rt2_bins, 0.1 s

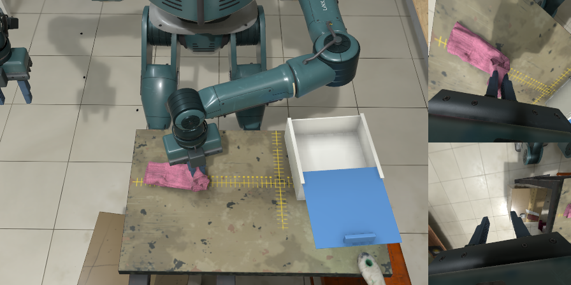R 343 -394 161, 1 -1 -100, -7 100 -1, 46. L 456 -8 49, -1 7 -100, -26 96 7, 8. Base. Camera 1075 28 994, -59 0 -81, 0 100 0

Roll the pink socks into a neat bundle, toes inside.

0 128 128 128 128 128 128 147 127 123 131 143 130 114 242 128 128 128
